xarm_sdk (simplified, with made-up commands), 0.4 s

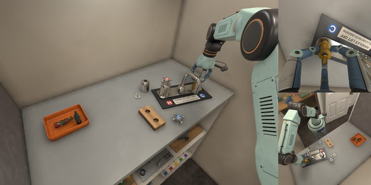R 417 -415 69, 0 0 -100, 41 91 0, 37, tips 0 -25 147, 23 13 146, -23 13 146. Base. Camera 122 237 490, 60 -48 -64, -59 -80 5
arm.set_servo_cartesian([416.6, -415.4, 69.3, 179.8, 0.1, 156.0])
arm.set_gripper_position(219)
arm.move_thumb(0.0, -25.5, 146.5)
arm.move_index(22.9, 13.4, 146.2)
arm.move_middle(-23.3, 13.3, 146.4)
base.move(0.0, 0.0, 0.0)

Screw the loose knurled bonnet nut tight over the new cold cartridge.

arm.set_servo_cartesian([416.8, -415.4, 69.0, 179.8, 0.3, 158.2])
arm.set_gripper_position(113)
arm.move_thumb(0.0, -18.4, 144.9)
arm.move_index(15.1, 8.9, 143.5)
arm.move_middle(-14.5, 8.8, 143.8)
